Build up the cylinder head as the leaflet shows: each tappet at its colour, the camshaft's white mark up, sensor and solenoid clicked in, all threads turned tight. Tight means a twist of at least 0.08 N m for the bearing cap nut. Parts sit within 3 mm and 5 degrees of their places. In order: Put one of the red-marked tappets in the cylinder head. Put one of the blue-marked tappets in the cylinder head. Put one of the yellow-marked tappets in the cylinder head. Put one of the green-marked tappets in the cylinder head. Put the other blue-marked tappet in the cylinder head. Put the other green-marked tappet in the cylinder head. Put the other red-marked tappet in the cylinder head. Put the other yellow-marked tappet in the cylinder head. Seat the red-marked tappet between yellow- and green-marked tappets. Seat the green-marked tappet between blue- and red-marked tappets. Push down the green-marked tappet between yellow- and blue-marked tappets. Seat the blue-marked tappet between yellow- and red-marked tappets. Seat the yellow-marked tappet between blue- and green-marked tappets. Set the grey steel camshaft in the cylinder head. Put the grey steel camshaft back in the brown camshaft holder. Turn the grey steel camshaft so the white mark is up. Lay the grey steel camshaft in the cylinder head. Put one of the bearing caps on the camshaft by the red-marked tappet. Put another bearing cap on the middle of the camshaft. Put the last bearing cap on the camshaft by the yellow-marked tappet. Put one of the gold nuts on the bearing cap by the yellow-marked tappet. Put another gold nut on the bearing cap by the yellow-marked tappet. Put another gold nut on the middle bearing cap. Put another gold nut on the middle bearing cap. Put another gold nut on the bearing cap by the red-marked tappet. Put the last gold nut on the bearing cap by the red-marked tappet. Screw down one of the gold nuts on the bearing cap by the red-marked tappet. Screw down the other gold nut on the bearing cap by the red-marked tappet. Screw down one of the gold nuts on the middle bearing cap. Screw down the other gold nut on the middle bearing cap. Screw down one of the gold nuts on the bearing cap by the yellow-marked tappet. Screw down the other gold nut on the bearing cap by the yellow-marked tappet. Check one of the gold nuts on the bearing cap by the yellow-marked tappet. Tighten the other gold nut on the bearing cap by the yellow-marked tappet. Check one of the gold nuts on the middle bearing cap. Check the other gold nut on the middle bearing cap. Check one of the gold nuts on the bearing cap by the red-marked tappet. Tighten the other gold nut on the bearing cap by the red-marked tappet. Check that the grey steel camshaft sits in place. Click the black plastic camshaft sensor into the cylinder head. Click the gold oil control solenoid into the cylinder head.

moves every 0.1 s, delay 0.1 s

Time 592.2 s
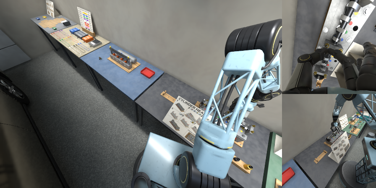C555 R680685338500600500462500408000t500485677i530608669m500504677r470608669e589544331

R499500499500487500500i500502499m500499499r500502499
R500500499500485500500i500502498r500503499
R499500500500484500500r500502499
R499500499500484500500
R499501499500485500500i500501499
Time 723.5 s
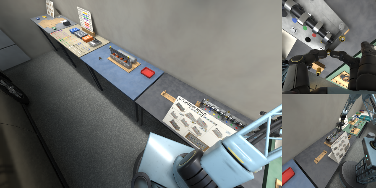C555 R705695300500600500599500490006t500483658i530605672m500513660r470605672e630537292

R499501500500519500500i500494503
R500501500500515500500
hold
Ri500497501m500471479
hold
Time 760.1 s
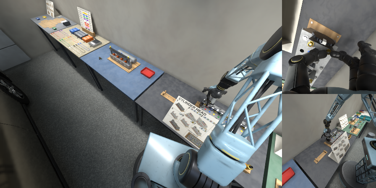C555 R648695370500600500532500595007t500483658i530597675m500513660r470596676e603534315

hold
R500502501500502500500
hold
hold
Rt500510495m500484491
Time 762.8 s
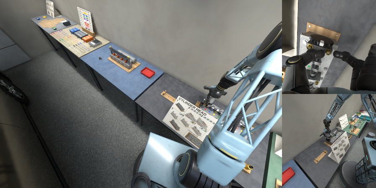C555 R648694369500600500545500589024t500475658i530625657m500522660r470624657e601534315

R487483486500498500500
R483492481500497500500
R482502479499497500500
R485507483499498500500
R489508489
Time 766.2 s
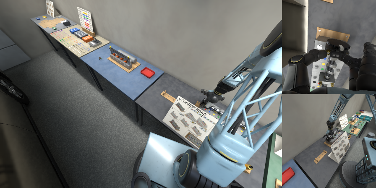C555 R639695359500600500556500583006t500483657i530611668m500512660r470609669e596529311

R499501500500518500500r500492505
R499501500500519500500i500494503r500492505
R499501500500519500500
R499501500500519500500i500496502r500496502
R499501501500519500500i500495502r500499500
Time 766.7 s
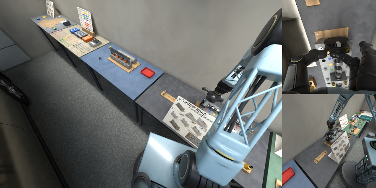C555 R639695359500600501581500559006t500483657i530601674m500512660r470599675e591529315

R499501501500519500500
R499501500499519500500i500496502r500498500
R499501500499515500500
R499502500500508500500
hold
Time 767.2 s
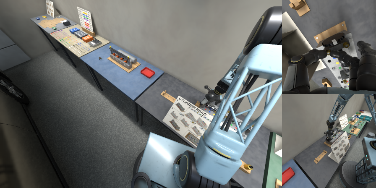C555 R639695359500600500595500532007t500482658i530596676m500513661r470595676e587530317

Ri500499500m500471478r500499501
hold
Rt500509495m500484490
Rt500499500i500501500m500499500r500500499
Rm500500501
Rm500501500r500501499
Rt500498501
Rt500498500m500501499
Rt500494500i500502499m500505499r500502499
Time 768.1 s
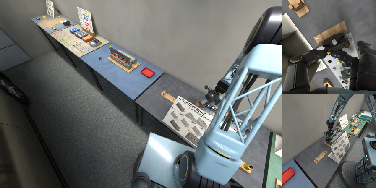C555 R639695359500600500595500531010t500481657i530595676m500515661r470595675e587530318

Rt500490501i500515491m500510499r500513494
Rt500494500i500521488r500522488
Rt500498500i500521486m500504500r500520488
Rt500502500i500514490m500499500r500515489
Ri500505496r500509493
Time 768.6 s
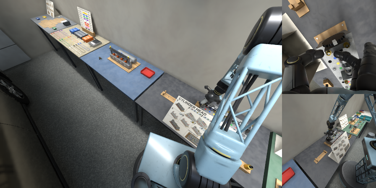C555 R639695359500600500595500531027t500474657i530616664m500524660r470615665e587530318

Ri500507494m500499500r500506495
hold
Ri500504496r500501499
hold
Ri500503497r500502498
Ri500503497
hold
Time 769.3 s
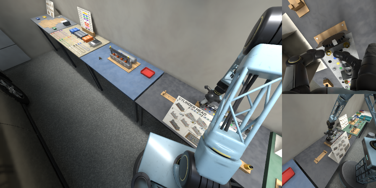C555 R639695359500600500595500531023t500476658i530621661m500522660r470623659e587530318

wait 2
R501500500500492500500i500503497
R501500500500485500500
R500499500500482500500
R500499500500482500500i500503497
R499500500500482500500
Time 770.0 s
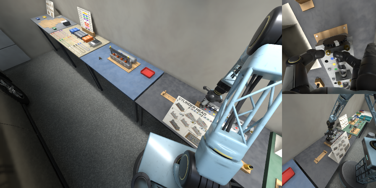C555 R639695359500600500586500551023t500476658i530619662m500522660r470623659e589530316

R500500500500483500500i500503497
R500500500500483500500i500503497
R500500500500484500500i500503497
R500501500500490501500
hold
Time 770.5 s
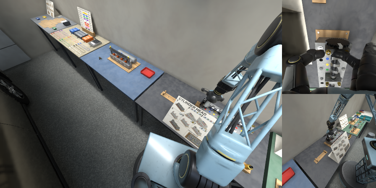C555 R639695359500600501566499575023t500476658i530616664m500522660r470623659e593529313

hold
R500501500499500500500t500502500i500509492m500499500r500502498
Rt500505500m500495500
hold
Rt500504500m500495500
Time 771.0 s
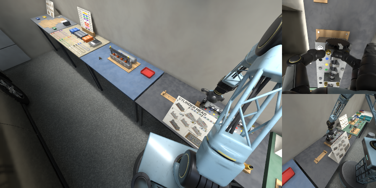C555 R639695359500600500565500576018t500478658i530619662m500519660r470622659e594529313

R500500500t500503500m500495500
Rt500499500m500495500
Rt500498500m500495500
Rt500502498i500504496m500496498
Rt500510495i500501499m500486491r500499500
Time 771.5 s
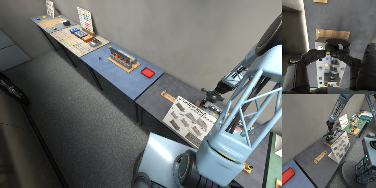C555 R639695359500600500565500576011t500480658i530620661m500513660r470622660e594529313

Rt500516491i500498502m500477484r500496503
R500500500500501500500t500517490i500495504m500475482r500493506
R500500500500507500500t500517490i500494505m500473482r500494504
R500500500500514500500i500493505r500496503
R500500500500518500500t500517490r500496503
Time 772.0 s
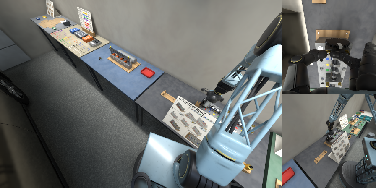C555 R639695359500600500571500571006t500483657i530614666m500512659r470612668e593529314

R500500500500518500500i500497502m500473481r500494504
R500501500500518500500r500497502
R500501500500518500500
R500501500500518500500i500502499r500499500
R500502500500519500500
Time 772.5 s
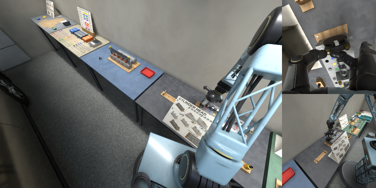C555 R639695359500600500590500544007t500483657i530606672m500513660r470607671e590529316

R500502499500519500500m500472479r500498501
R500502499500517500500r500495503
R500502499500511500500
hold
hold
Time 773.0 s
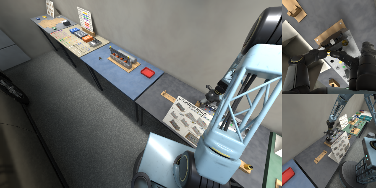C555 R639695359500600500598500518007t500483657i530608670m500513661r470602674e586530318

Rt500513493m500477485
Rt500505498m500491496
Rt500499500m500499500r500501500
Rm500501500
Rt500499500
Rt500498500m500501500r500501499
Rt500496500m500503500r500499500
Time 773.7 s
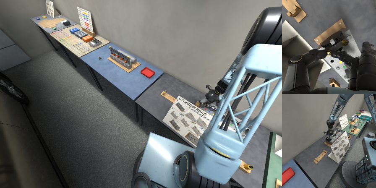C555 R639695359500600500598500518010t500482657i530608670m500514661r470603674e586530318

Rt500492500i500505496m500508499r500505496
Ri500509494m500510499r500511493
Rt500497500i500510493m500506499r500514491
Ri500511491m500501500r500513491
Rt500501501i500508493r500511491
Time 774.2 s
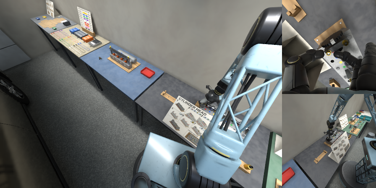C555 R639695359500600500598500518026t500475657i530618663m500523660r470614666e586530318

Ri500505496r500508493
Rr500505496
Ri500505496r500505496
hold
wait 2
Ri500502498r500502498
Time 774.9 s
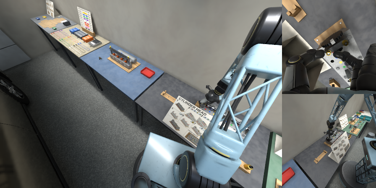C555 R639695359500600500598500518024t500475658i530623659m500522660r470623659e586530318

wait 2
R500493500
R500486499r500503497
R500481499
R500481500
R500485501
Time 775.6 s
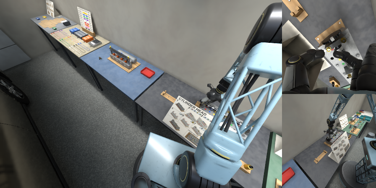C555 R639689359500600500598500518024t500475658i530623659m500522660r470622659e584527316

R499490500
R500494500
hold
hold
hold
